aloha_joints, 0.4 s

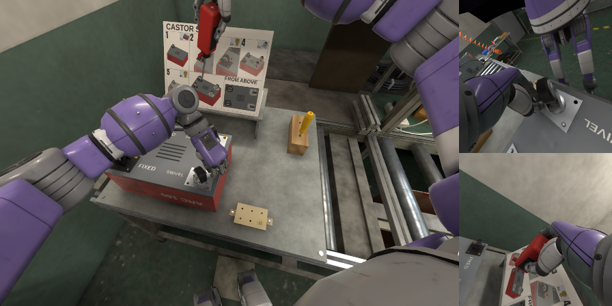R joints 103 44 -76 82 91 -48 -2, 614 -122 467, 27 22 -94, 72 60 35, 35, tips 18 20 125, 24 71 125, 6 70 125, -10 44 56. L joints 72 11 -75 75 97 -91 -90, 364 -46 175, 0 1 -100, 87 50 1, 2, tips 16 -38 124, 21 -55 125, 4 -55 125, -13 -50 121. Torso joints 528. Base. Head -17 53. Camera 89 -21 635, 57 -17 -80, -28 -96 0
[1.253, 0.197, -1.302, 1.303, 1.700, -1.596, -1.570, 0.02, 0.016, -0.038, 0.124, 0.021, -0.055, 0.125, 0.004, -0.055, 0.125, -0.013, -0.050, 0.121, 1.789, 0.764, -1.335, 1.425, 1.597, -0.835, -0.042, 0.37, 0.018, 0.020, 0.125, 0.024, 0.071, 0.125, 0.006, 0.070, 0.125, -0.010, 0.044, 0.056, 0.528, 0.000, 0.000, 0.000, -0.288, 0.932]

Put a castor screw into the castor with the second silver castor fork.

[1.250, 0.196, -1.303, 1.297, 1.698, -1.594, -1.576, 0.00, 0.015, -0.042, 0.122, 0.021, -0.053, 0.124, 0.005, -0.053, 0.124, -0.013, -0.050, 0.121, 1.790, 0.765, -1.335, 1.426, 1.597, -0.836, -0.041, 0.21, 0.021, 0.061, 0.108, 0.022, 0.050, 0.119, 0.005, 0.051, 0.118, -0.010, 0.044, 0.056, 0.528, 0.000, 0.000, 0.000, -0.287, 0.932]
